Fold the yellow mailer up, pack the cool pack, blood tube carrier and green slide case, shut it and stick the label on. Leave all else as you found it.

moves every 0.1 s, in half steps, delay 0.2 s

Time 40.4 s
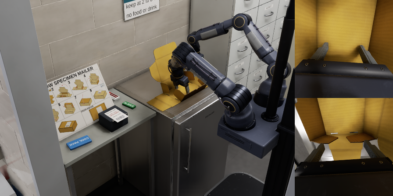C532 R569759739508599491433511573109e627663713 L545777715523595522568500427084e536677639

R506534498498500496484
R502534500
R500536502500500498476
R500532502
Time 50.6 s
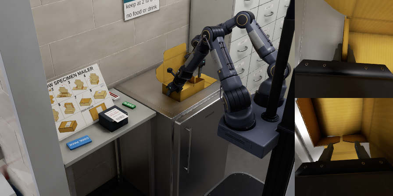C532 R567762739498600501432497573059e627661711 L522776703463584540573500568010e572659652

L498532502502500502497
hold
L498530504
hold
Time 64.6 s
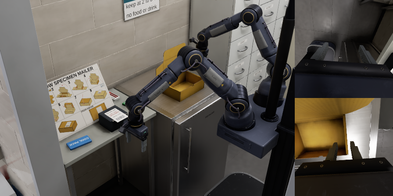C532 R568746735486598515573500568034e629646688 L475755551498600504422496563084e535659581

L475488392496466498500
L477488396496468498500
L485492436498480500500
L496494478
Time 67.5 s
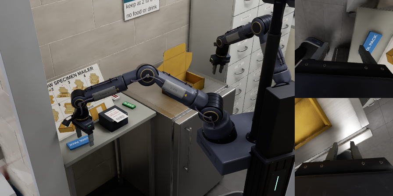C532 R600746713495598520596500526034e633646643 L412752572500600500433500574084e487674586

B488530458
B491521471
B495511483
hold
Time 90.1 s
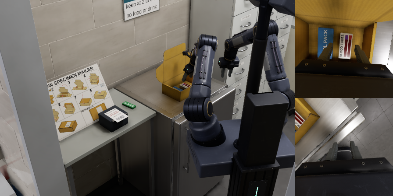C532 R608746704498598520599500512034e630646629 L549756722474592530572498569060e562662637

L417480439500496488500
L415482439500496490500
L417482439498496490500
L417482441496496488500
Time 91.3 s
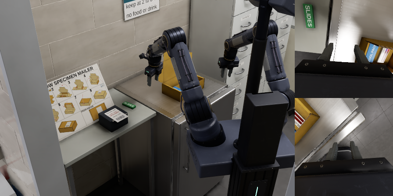C532 R608746704498598520599500512034e630646630 L492746687494598519564489576057e520647614

L404516469484498494500
L400520471482498494500
L402522473482498496500
L424518477486498498500
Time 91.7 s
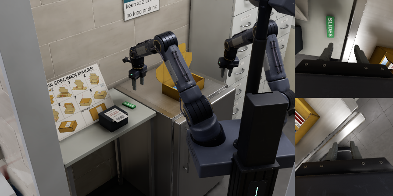C532 R608746704498598520599500512034e630646630 L471750681499600507562495578057e510655618

L466508488
L494498496
hold
hold
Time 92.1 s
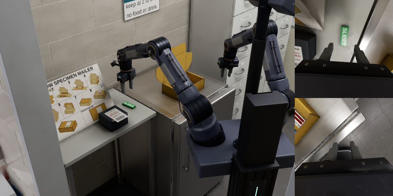C532 R608746704498598520599500512034e630646630 L461752678500600500561499579057e505661621

hold
hold
L504498500
L506498500
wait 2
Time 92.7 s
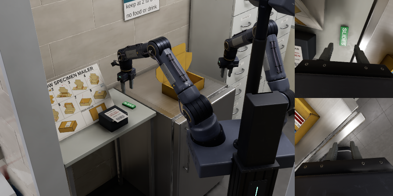C532 R608746704498598520599500512034e630646630 L461752678500600500561500579057e506661622

L502496498
L502504498
L502542496
L502582494
L502602494
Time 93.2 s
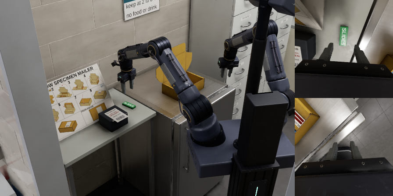C532 R608746704498598520599500512034e630646630 L461756678500600500561500579057e505662622

L502596494500500500477
L504570496
L502540498
L502516498
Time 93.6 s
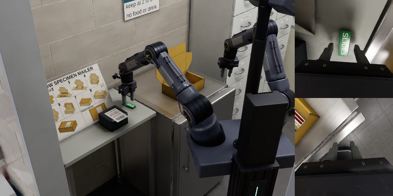C532 R608746704498598520599500512034e630646630 L461776677500600500561500579052e502671628

hold
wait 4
L502498498500500500496
hold
hold
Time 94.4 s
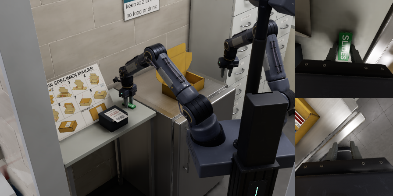C532 R608746704498598520599500512034e630646630 L461778677500600500561500579034e501672629

L502498500500500500496
hold
hold
L502472498
L502428498
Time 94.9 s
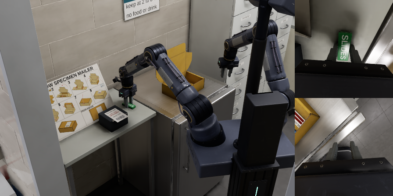C532 R608746704498598520599500512034e630646630 L461778677500600500561500579031e501672629

L502392498
L502382498
L502410498
L502454498
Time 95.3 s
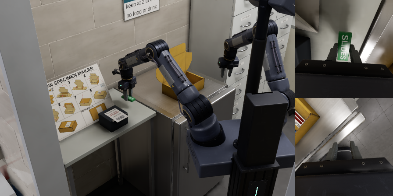C532 R608746704498598520599500512034e630646630 L461760677500600500561500579031e505663623

hold
hold
hold
hold
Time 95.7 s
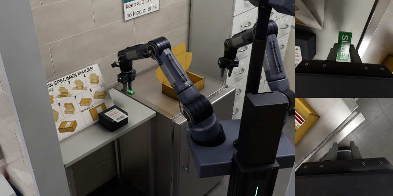C532 R608746704498598520599500512034e630646630 L461754677500600500561500579031e505661622

L546498503506504502500
L588498509510508504500
L608494513512510504500
L604496513512508502500
L602498513510508502500
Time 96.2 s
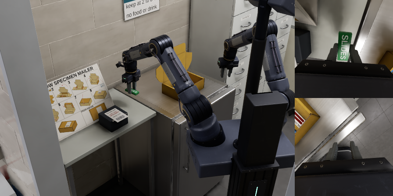C532 R608746704498598520599500512034e630646630 L473754679499600505564497576031e512654618

L602498515508508502500
L600496521504508500500
L602498527502506500500
L596498535500506500500
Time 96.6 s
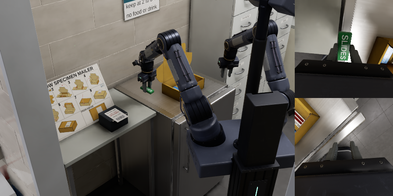C532 R608746704498598520599500512034e630646630 L495754682498599512569493572031e520649616

L593498543496504500500
L587498549494504498500
L585500555494504498500
L583498557492502498500
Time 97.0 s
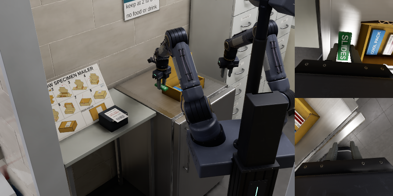C532 R608746704498598520599500512034e630646630 L515754691498599510572494570031e529651623

L585498559490500498500
L583498559490500498500
L575500555492502498500
L546498533
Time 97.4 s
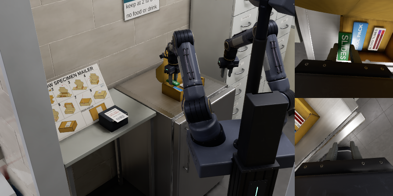C532 R608746704498598520599500512034e630646630 L533754704500600503572498569031e538659635

L516498508500500500500
hold
L498498498
hold
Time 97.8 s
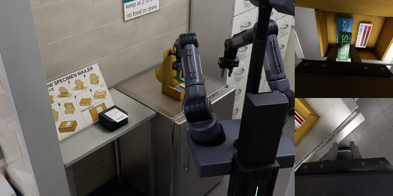C532 R608746704498598520599500512034e630646629 L541754710500600500573500569031e541662638

L498504500
L494532504500498500500
L490562510
L490578508
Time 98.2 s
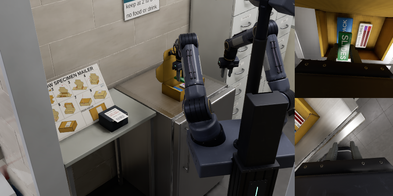C532 R608746704498598520599500512034e630646630 L541755711500600501573500569031e541664640

L496574504
L500556500
L500534498
L500514498
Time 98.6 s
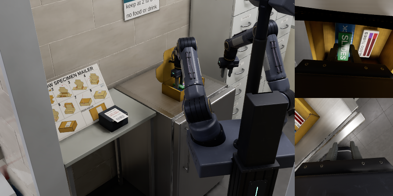C532 R608746704498598520599500512034e630646629 L539771712500600500572500569031e541672645

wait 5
L500500496
hold
hold
hold
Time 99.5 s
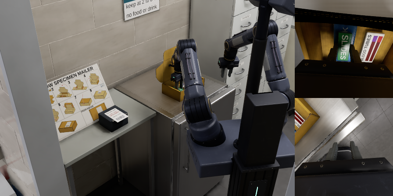C532 R608746704498598520599500512034e630646629 L539774712500600500572500569031e541673646

R512490500500486500500 L500498498500500500513
R522480500500472500500
R528476502502466498500
R528476502502464498500 L500490498
R526476500502464498500 L500452498
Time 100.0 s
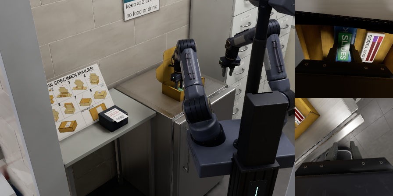C532 R611744705495598520597499525034e636644629 L539774712500600500572500569044e541673646

R526476500502466500500 L500410498
R528478500502466500500 L500392492502508498500
R528478502502466498496 L500398486502518496500
R526478502504466498500 L498424478502528494500
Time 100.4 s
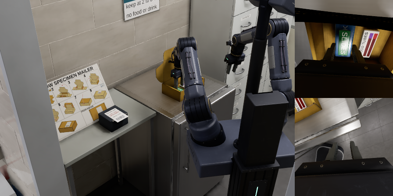C532 R617739705491598520587498550034e645643628 L539762712500600500573499569044e540665640

R526476504504466500500 L498448472504534492500
R526478502504466500500 L498460470506536492500
R526478502504466500500 L498464468506536492496
R526478502506466498500 L498466468506536490500
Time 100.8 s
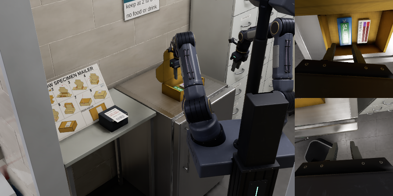C532 R623734706487597519571496570032e652642627 L539747707506600503586494551044e535657632

R528478502506464498500 L496464468508538490500
R526478502506464500500 L496462468508538492500
R526478504506466500500 L498464470508536492500
R526478504506466500500 L498464472510536490496
